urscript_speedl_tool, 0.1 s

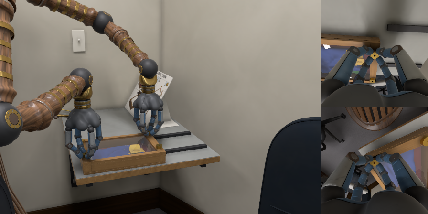R -277 514 1110, 0 100 0, 79 0 62, 20, tips 0 -20 178, 19 0 178, 1 20 178, -20 0 178. L -49 514 1347, 0 100 0, 37 0 93, 20, tips 0 20 178, 19 0 178, 0 -19 178, -20 0 178. Base. Camera 587, 0 29 96, 100 -1 0

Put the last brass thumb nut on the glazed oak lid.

speedl(in_tool([0.000, 0.000, 0.000, 0.01, -0.01, 1.84]), a=5) # right
rq_move(248) # right
set_thumb([0.000, 0.000, 0.000]) # right
set_index([0.000, 0.000, 0.000]) # right
set_middle([0.000, 0.000, 0.000]) # right
set_ring([0.000, 0.000, 0.000]) # right
speedl(in_tool([0.003, -0.001, 0.001, 0.00, 0.00, 1.76]), a=5) # left
rq_move(249) # left
set_thumb([0.000, 0.000, 0.000]) # left
set_index([0.000, 0.000, 0.000]) # left
set_middle([0.000, 0.000, 0.000]) # left
set_ring([0.000, 0.000, 0.000]) # left
set_base([0.000, 0.000, 0.00])
